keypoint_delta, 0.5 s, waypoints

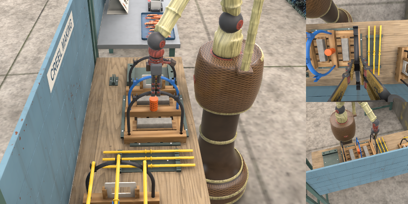R 22 988 1360, 0 100 1, 4 1 -100, 15. Base. Camera 1324, 1 61 79, 100 -1 0

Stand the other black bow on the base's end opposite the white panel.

R500510499500500483500500513 B499500500
